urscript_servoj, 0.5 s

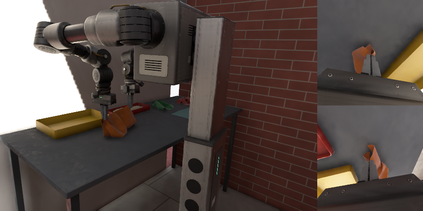R joints 86 31 -111 115 -61 -2 86, 403 -158 118, -15 19 -97, -98 6 17, 2. L joints 85 9 -111 117 -70 -14 113, 379 75 110, 0 -3 -100, 99 13 -1, 2. Torso joints 804. Base. Camera -369 845 448, 48 -84 -25, -86 -51 4
servoj([1.4996, 0.5357, -1.9315, 2.0082, -1.0630, -0.0431, 1.4998]) # right
rq_move(250) # right
servoj([1.4910, 0.1653, -1.9416, 2.0384, -1.2290, -0.2466, 1.9778]) # left
rq_move(250) # left
set_torso([0.804])
set_base([0.000, 0.000, 0.0000])

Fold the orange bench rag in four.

servoj([1.6249, 0.5262, -1.9232, 2.1865, -1.1142, -0.0937, 1.6329]) # right
rq_move(255) # right
servoj([1.6499, 0.1769, -1.9452, 2.1305, -1.1923, -0.1288, 1.9662]) # left
rq_move(255) # left
set_torso([0.805])
set_base([0.000, 0.000, 0.0001])
